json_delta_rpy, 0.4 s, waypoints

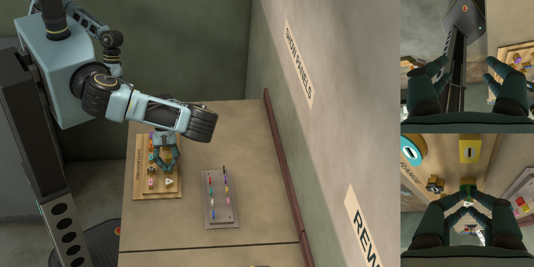R 265 -194 67, -20 -44 -87, 89 -45 3, 3, tips 17 -7 130, 19 12 131, -19 7 131, -19 -7 131. L 230 189 133, -30 -31 -90, 72 -70 0, 64, tips 18 40 131, 19 -40 131, -19 -40 131, -19 40 131. Base. Camera -209 -1192 1255, 38 62 -68, 85 -53 -1

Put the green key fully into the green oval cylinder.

{"right": {"position": {"x": 10.8, "y": -18.3, "z": 28.0}, "rotation": {"roll": -0.2, "pitch": 0.1, "yaw": 0.1}, "grip": 0.22, "thumb": {"thumb_x": 1.1, "thumb_y": -11.9, "thumb_z": 1.0}, "index": {"index_x": 0.0, "index_y": 8.0, "index_z": 1.0}, "middle": {"middle_x": 0.0, "middle_y": 11.0, "middle_z": -0.1}, "ring": {"ring_x": 0.0, "ring_y": -10.0, "ring_z": -0.1}}, "left": {"position": {"x": 0.1, "y": -0.1, "z": 0.2}, "thumb": {"thumb_x": 0.0, "thumb_y": 0.2, "thumb_z": 0.0}, "index": {"index_x": 0.0, "index_y": 0.3, "index_z": 0.2}, "middle": {"middle_x": 0.0, "middle_y": 0.2, "middle_z": 0.1}, "ring": {"ring_x": 0.0, "ring_y": 0.4, "ring_z": 0.0}}}
